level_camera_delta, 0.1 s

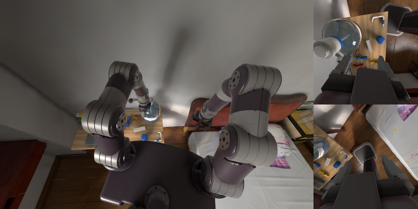R 274 706 294, 0 100 -1, 86 0 -52, 94. L -87 744 421, 0 100 0, -25 0 -97, 76. Base. Camera 1794, 0 84 54, 100 0 0

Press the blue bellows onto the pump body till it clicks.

R500500499 L494549473501504500500 B500500500
